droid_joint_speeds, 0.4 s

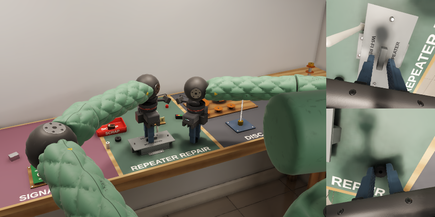R joints 92 62 -94 106 -90 88 -151, 751 -388 798, 0 0 -100, 25 -97 0, 23. L joints 99 1 -101 70 -79 83 141, 839 -236 824, 0 0 -100, -96 29 0, 26. Torso joints 472. Camera -88 461 1560, 68 -56 -47, -64 -76 -2

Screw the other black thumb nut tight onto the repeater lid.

[0.08, -0.06, 0.06, -0.04, 0.07, 0.14, -0.13, 1.00, 0.05, 0.01, 0.00, -0.15, 0.06, 0.06, -0.05, 0.61, 0.010]
